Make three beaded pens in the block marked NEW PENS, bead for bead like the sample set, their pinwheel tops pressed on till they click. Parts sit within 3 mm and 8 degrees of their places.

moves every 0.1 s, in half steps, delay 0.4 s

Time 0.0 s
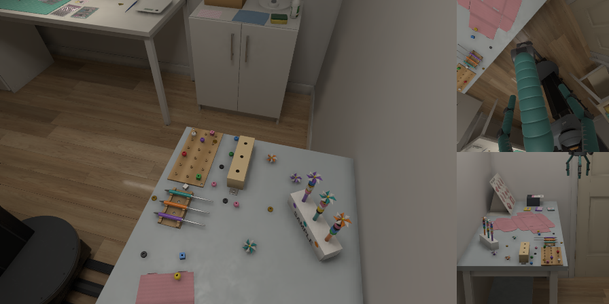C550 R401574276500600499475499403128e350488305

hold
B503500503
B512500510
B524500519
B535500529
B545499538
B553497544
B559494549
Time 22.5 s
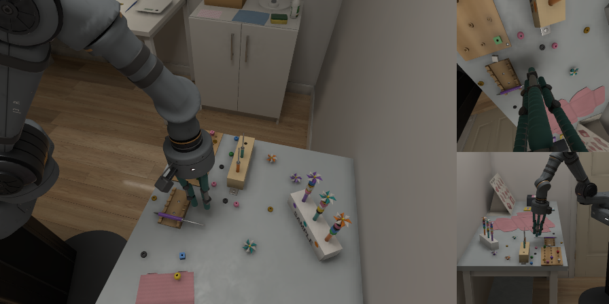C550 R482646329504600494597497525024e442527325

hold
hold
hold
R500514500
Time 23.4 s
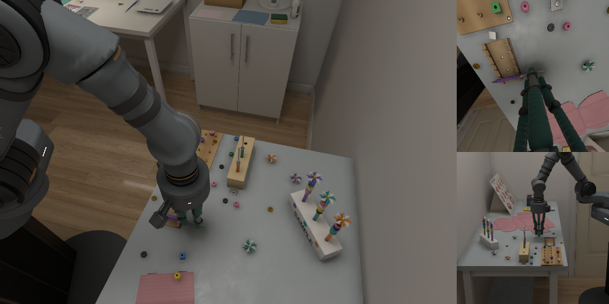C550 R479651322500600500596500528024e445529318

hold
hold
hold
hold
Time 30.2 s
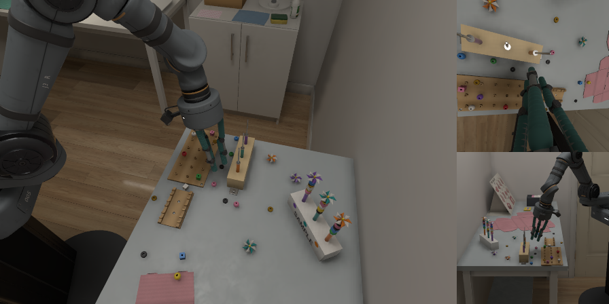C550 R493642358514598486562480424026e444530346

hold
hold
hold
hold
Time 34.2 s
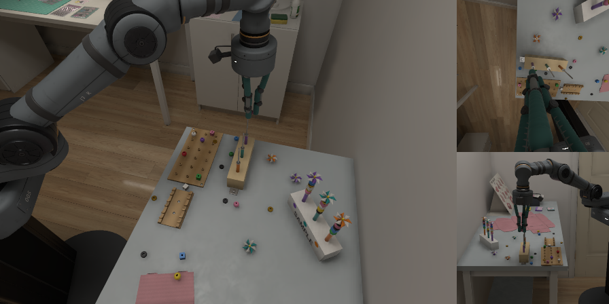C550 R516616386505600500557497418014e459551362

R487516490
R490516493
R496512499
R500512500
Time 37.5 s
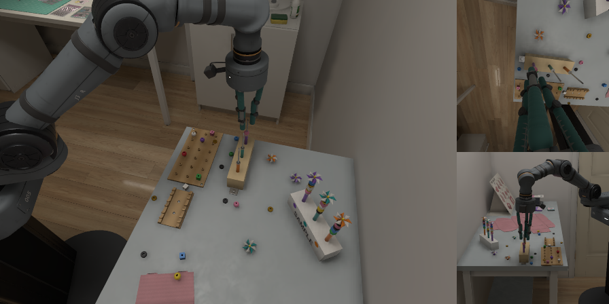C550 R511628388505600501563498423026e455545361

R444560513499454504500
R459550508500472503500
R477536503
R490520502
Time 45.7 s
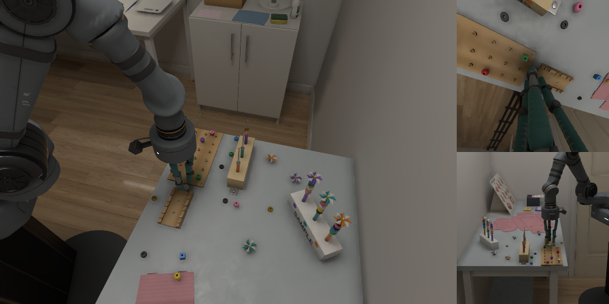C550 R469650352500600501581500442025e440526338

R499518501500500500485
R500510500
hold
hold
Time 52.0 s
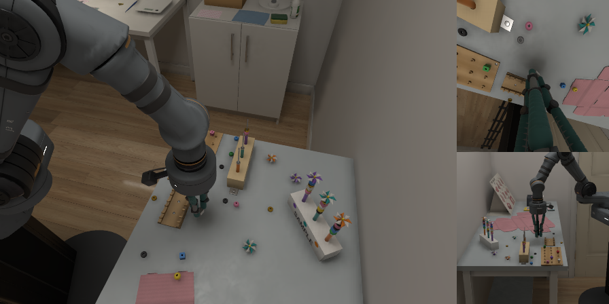C550 R484649324499600500583501445016e446530319

R503516497
hold
hold
hold
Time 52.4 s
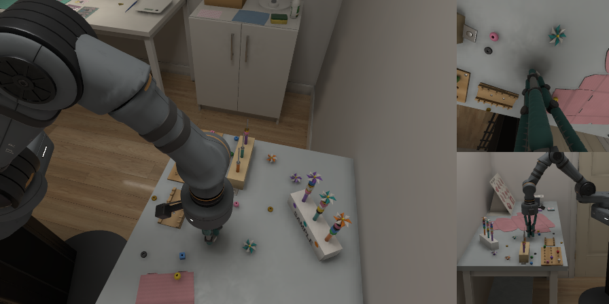C550 R491654313500600500583500445016e452535313

hold
hold
hold
hold
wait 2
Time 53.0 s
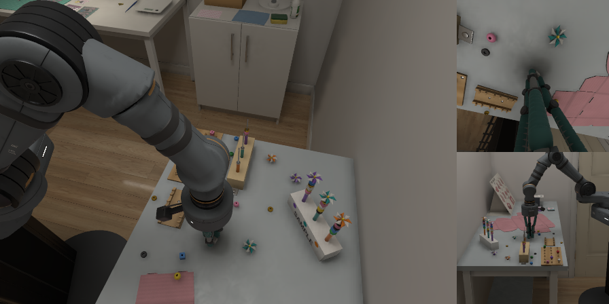C550 R490655314500600500583500445016e452535313

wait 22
R500500500500500500510
hold
hold
hold
hold
R501488499
R501474499500502500500
R501474499494520503500
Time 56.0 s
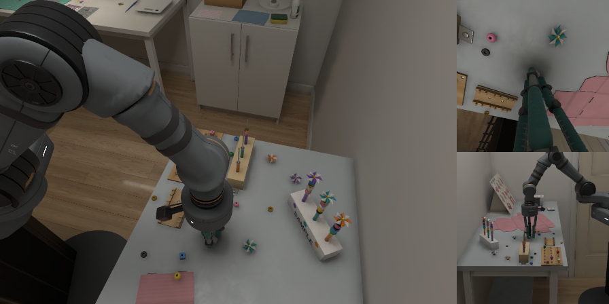C550 R490655314500600500583500445026e452535313

R501484499489542506500
R501494501483556509500
R501498501479562508500
R503498500477564503500
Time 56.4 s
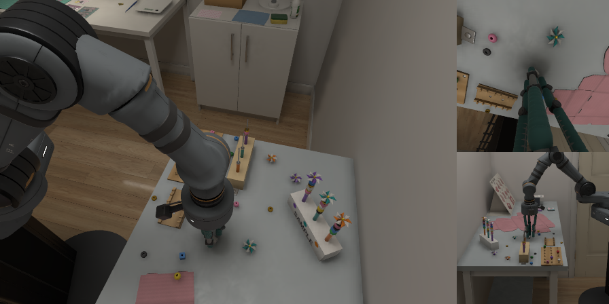C550 R491652313500600500583500444026e451534313

R501498501476566502500
R501498501475564501500
R501500501473562499500
R501500501472560495500
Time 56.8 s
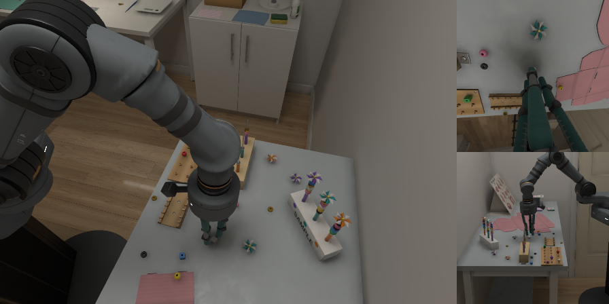C550 R491650313492599489551494414026e454536320

R501498501470560494500
R501498501472560492500
R503500500470558491500
R501500499467558488500
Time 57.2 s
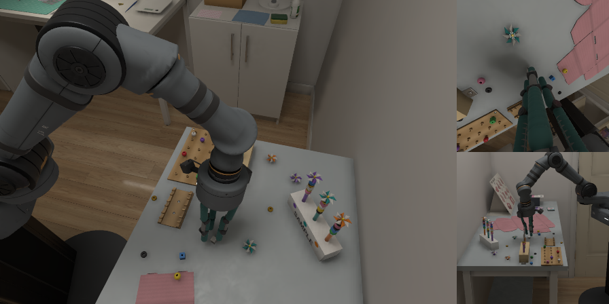C550 R491650314484596476505477403026e459540328

R501500501466556487500
R501500501466554484500
R503500500466554484500
R501500499464552482500
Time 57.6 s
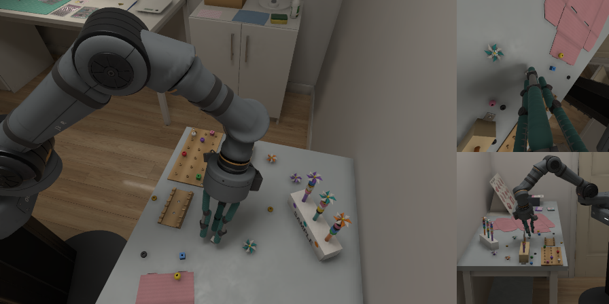C550 R492649314476590465461458418026e463547334

R501500501461552480500
R501500501460552478500
R503502500458550477500
R504502496461542477500
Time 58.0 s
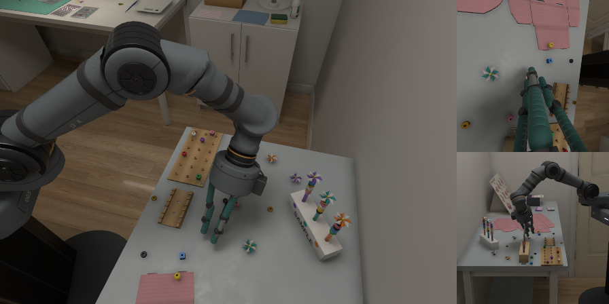C550 R492649313469583454428448455026e467554340

R503502494467536480500
R501502496480522486500
hold
R500500500
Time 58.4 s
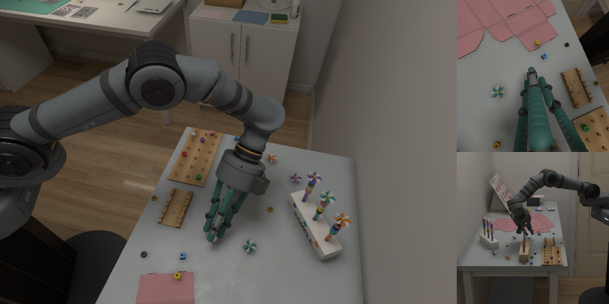C550 R492649314463575445412454496026e470562344

hold
hold
R500512500
R499524499
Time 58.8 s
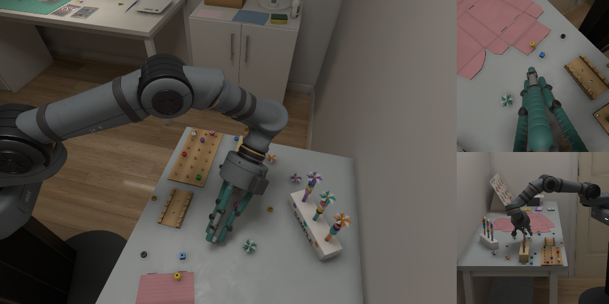C550 R493650313460570440408464519026e472568346

R499528499
R500522500500500500484
R501512501
R501504501500500500500
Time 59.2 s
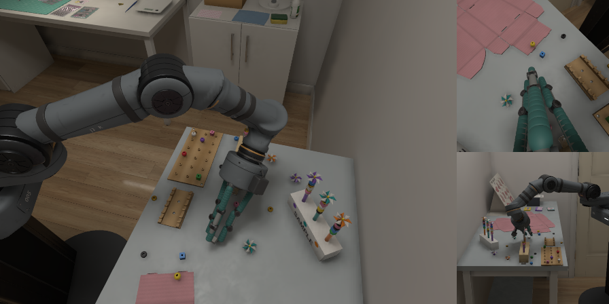C550 R492651313461570440408464518026e472569347

hold
hold
hold
R500498500500500500493
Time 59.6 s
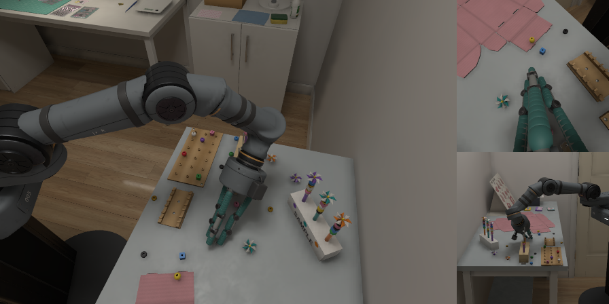C550 R493655313461569440409464518018e473572347

R500480500
R500456500
R500430503506490506500
R500412506512478511500
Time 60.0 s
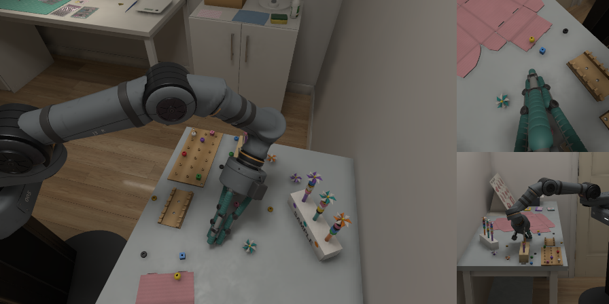C550 R493655313460569440409464519016e473572347

R502414513520462519500
R502430518526446525500
R503448523528438529500
R503462525525438529500
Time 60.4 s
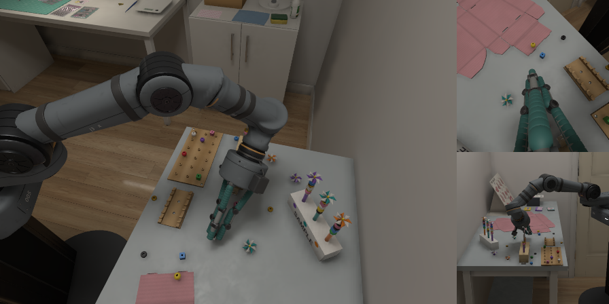C550 R493644313462571440409461512016e469560346

R506470525525436529500
R506474525523434528500
R506478525520434528500
R506480528518434528500
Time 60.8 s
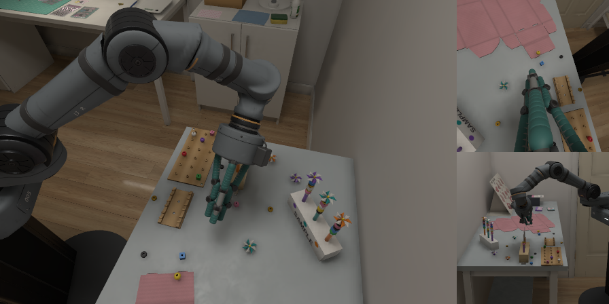C550 R494629318474576441422447467016e461546348

R508482530515434525500
R508484530512432525500e469474495
R508486530510432524500
R509488528509432525500
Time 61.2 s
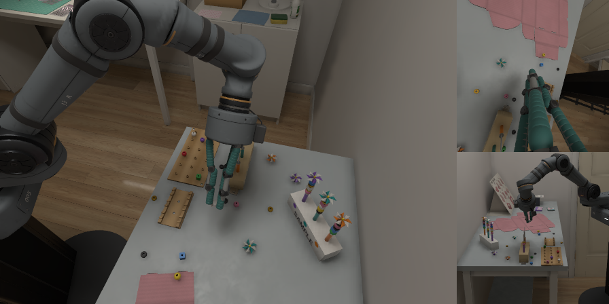C550 R495624323487581443461443428016e453538348

R506490531505432524500
R508492532503430523500
R508492532502430521500
R509492531499430521500
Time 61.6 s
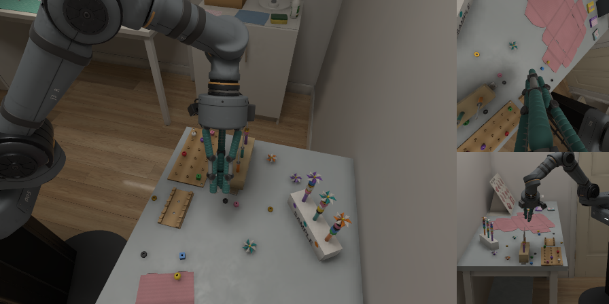C550 R497620330500584446514447416016e447532348

R509492531496430518500
R508494532493430519500
R506496531491430519500
R509496531489430517500
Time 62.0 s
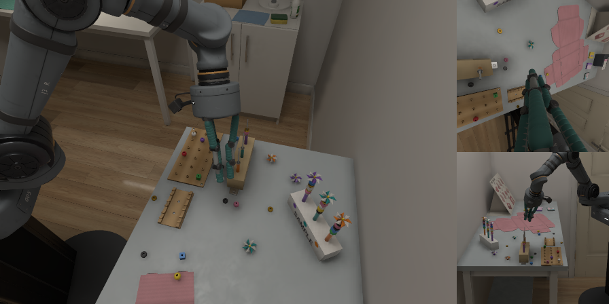C550 R498618337513586451563454437016e441528348

R511496532488430516500
R509496531486430514500
R508498532482430513500
R509498531479432513500
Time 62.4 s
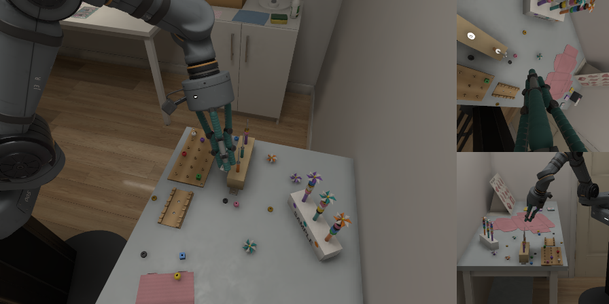C550 R500617344527586456591463483016e436525349

R509498534476432510500
R509498534475430509500
R508498532473432508500
R511500532470432508500
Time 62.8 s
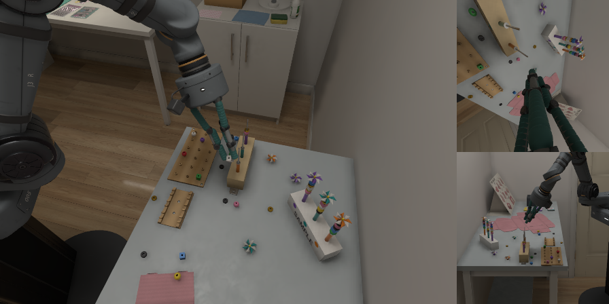C550 R502616351539584463590475537016e432524349

R511500535469432506500
R511500538468434505500
R514500544463436504500
R517500552463438501500
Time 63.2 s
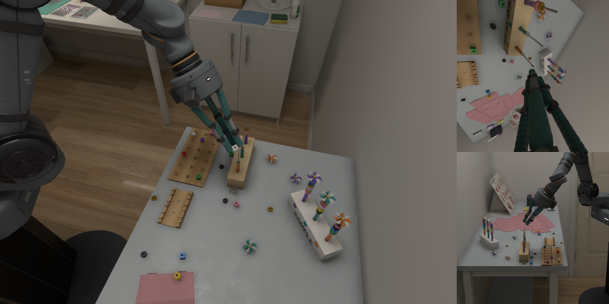C550 R504616359551580470559492580016e429523349

R520502569467446499500
R523504580473458499500
R521504570484478499500
R517502552496492499500
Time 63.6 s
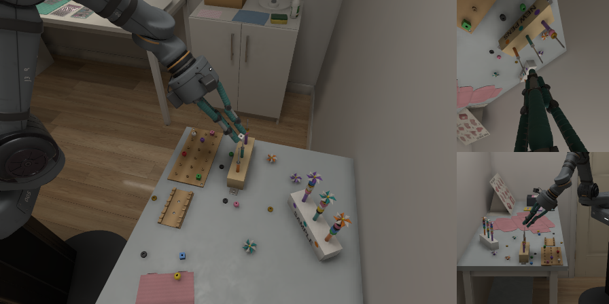C550 R507616368562575477513518597016e428523353

R509500528
R503498508
hold
hold
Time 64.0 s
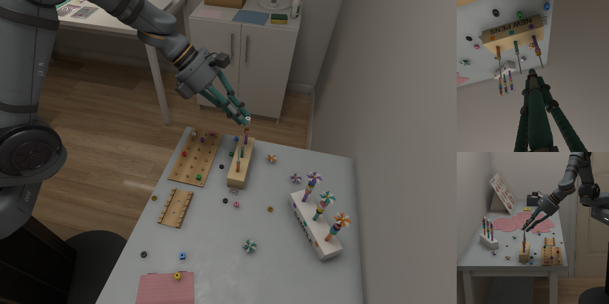C550 R511617382567572481489535593016e430527361

R496510507500498500500
R495516514
R496516510
R499514504
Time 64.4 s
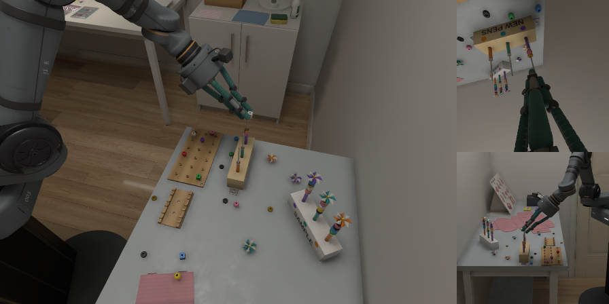C550 R512617386568572482488534593016e431528363

R500514500
R500516500
R500532500
R500546497
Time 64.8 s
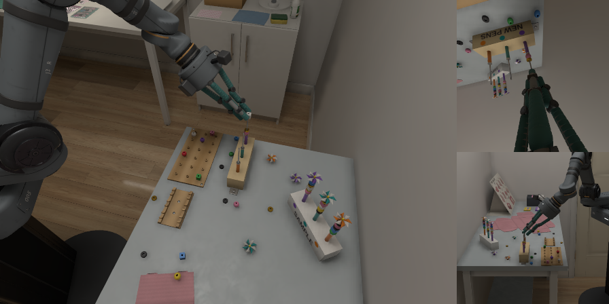C550 R511620388568572483487534593016e431529366

R501542496
R500528497
R500514500
hold
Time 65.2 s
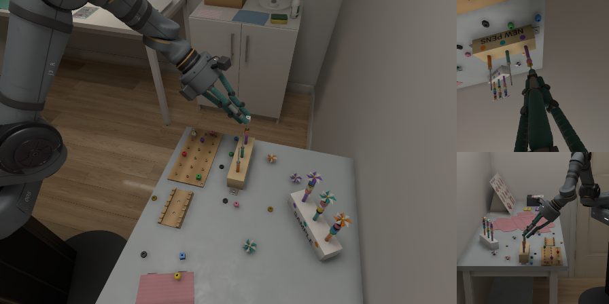C550 R511624388568572483487534593016e433531367

hold
hold
R500500500500500500510
hold
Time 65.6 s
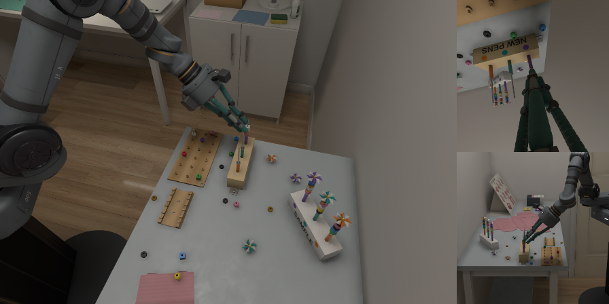C550 R511631387568572483487534593016e435534369

hold
hold
R499486499
R499464499
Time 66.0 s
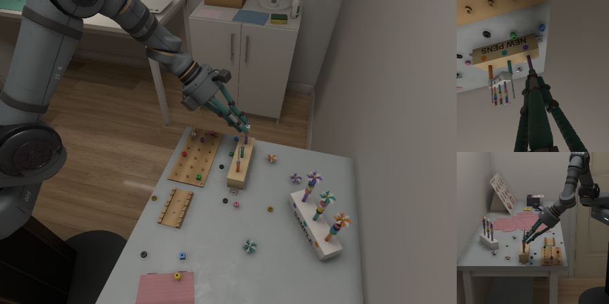C550 R511631387568572483487534593021e435534369

R501450490508508500500
R508450474523524499500
R515462461537540499500
R516480460545550499500
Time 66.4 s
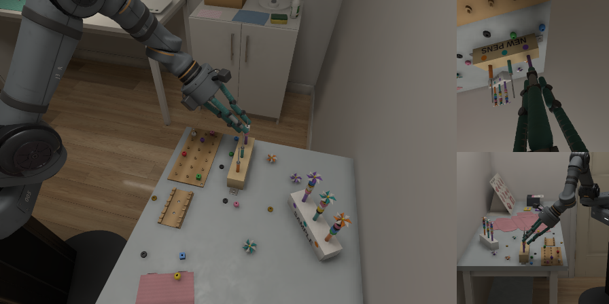C550 R511629387568572483487534593027e434532367

R515494464551558499500
R511502469551560499500
R509504473549562497500
R509506476548562499500
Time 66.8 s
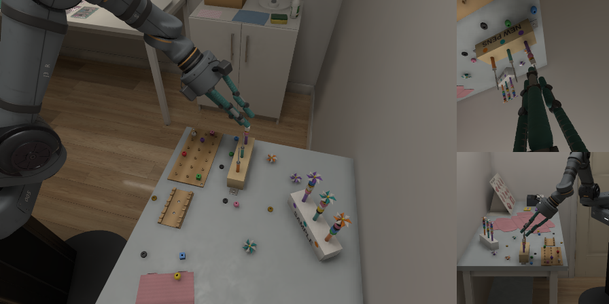C550 R513619381564575484508514599027e433527359

R508508477547564500500
R509508476545564499500
R507510479542564499500
R507510479542566502500
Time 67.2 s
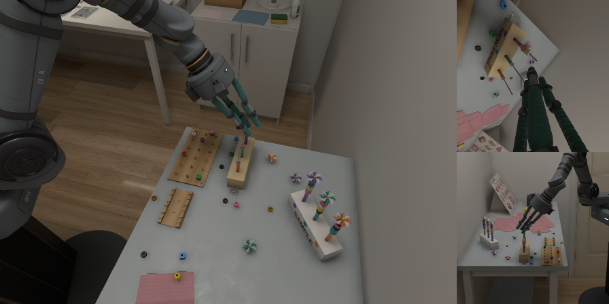C550 R515619375559580485546482587027e434527354

R507510479542566502500
R509512479540566502500
R508512480537566502500
R508512480535568501500
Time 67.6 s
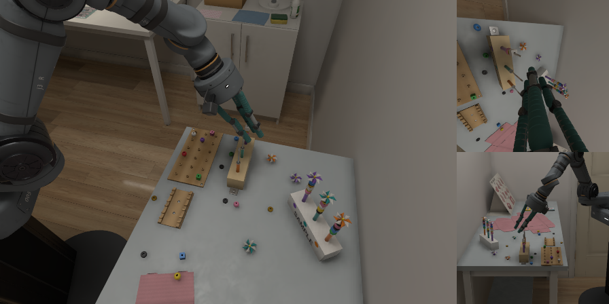C550 R517622370551585487582457537027e439528350

R507512481535570501500
R507514479534570502500
R508514480533570504500
R507514481530570504500
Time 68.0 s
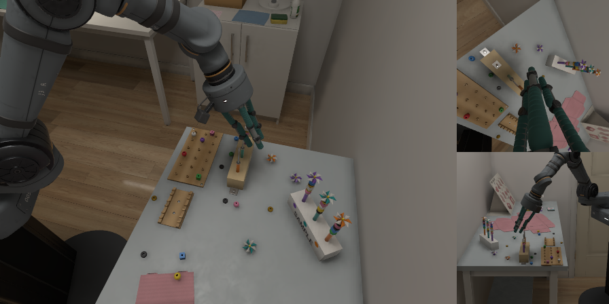C550 R519624365543590489587455478027e442530347

R507514481530572504500
R507514481527572504500
R508514483526572505500
R508514483524572504500
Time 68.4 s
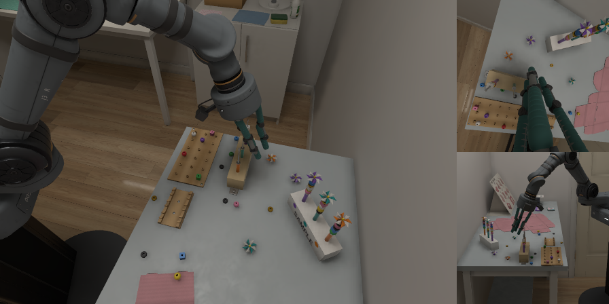C550 R521627360536593491561470427027e447532345

R509514481523574505500
R507516481521574507500
R508516483519574507500
R508516483517576505500
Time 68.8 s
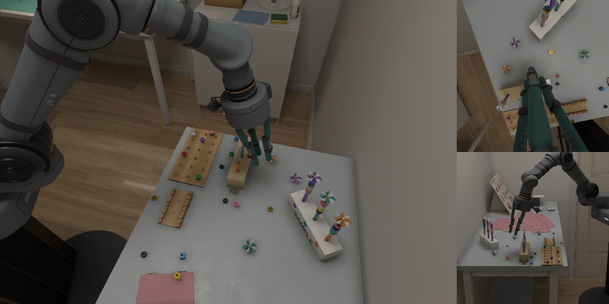C550 R523630356527596493512489401027e452535343

R507516484516576507500
R507516481516576507500
R508518483513576507500
R508518480512578508500
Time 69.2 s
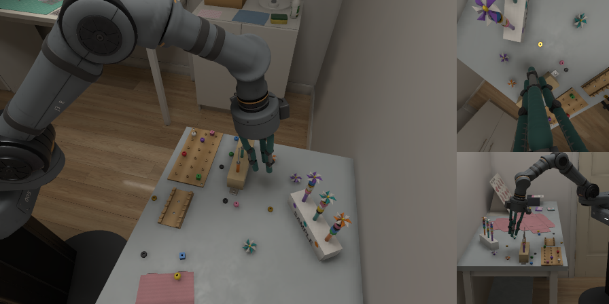C550 R524634352519598495457504410027e457540342

R508520480509576508500
R509522479507576510500
R512530473506576508500
R515542461504574510500
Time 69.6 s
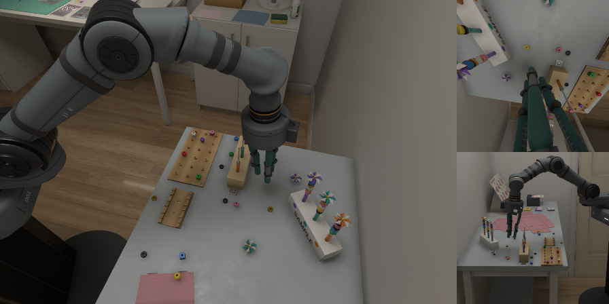C550 R526638348511599497414508450027e463547340

R515546459503554506500
R515542461501526501500
R509528476
hold
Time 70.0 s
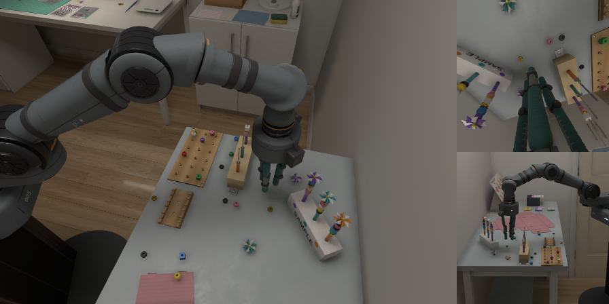C550 R528643342502600499400502507027e470558336

R503502500
hold
hold
R500512494
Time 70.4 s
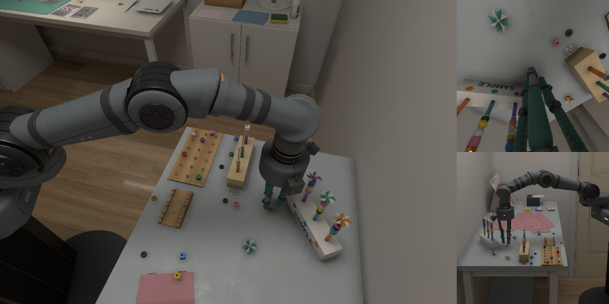C550 R530651335500600500403500525027e472564333

R500524489
R500528492
R500522497
R500512500
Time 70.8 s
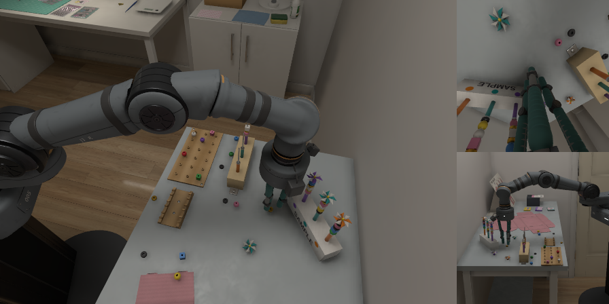C550 R530651335500600500403500525027e472564333

hold
hold
R500500500500500500474
hold
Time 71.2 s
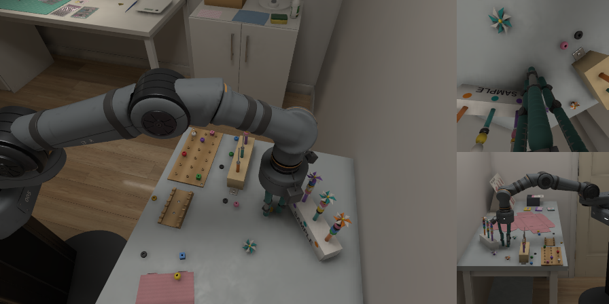C550 R530657334500600500403500525027e473566332

hold
hold
hold
hold
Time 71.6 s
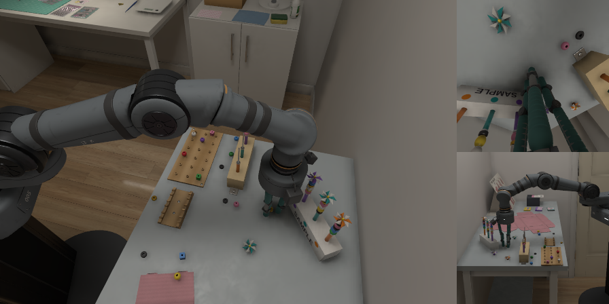C550 R530657334500600500403500525022e473566332

hold
hold
R500496500
R500480503
